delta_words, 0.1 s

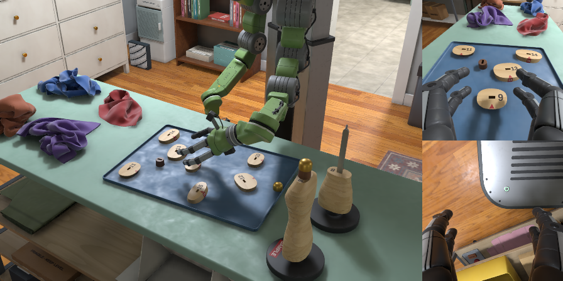R -7 1180 1847, 0 100 0, 51 0 -86, 126, tips 18 -74 147, 18 74 147, -18 74 147, -18 -74 147. L -67 779 1222, -79 50 36, 41 -1 91, 76, tips 18 46 147, 18 -46 147, -18 -46 147, -18 46 146. Base. Camera 1627, -1 52 85, 100 1 0

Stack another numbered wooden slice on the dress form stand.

R right 0t500500500r500500500 L down 7 near 1 tipaway 0t500501500i500500500m500500500r500500500 B500500500
